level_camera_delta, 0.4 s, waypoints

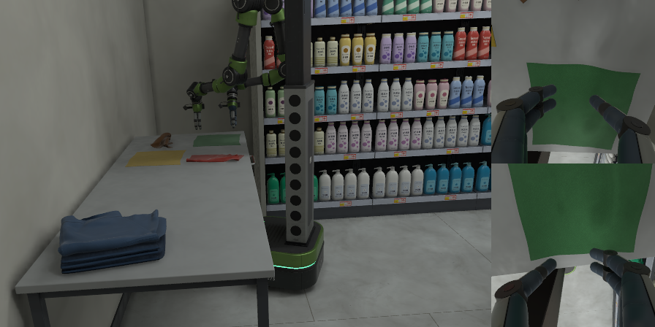R -96 550 2585, 1 100 0, -1 0 100, 49, tips 0 -34 146, 12 33 147, -12 33 147. L -306 550 2582, 0 100 0, -1 0 100, 49, tips 0 33 146, 12 -33 147, -12 -33 147. Base. Camera 1452, -1 30 95, 100 4 0

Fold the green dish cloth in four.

R499527512500501501499t500500500i500500500m500500500 L496526516500501500501t500500500i500500500 B500500500
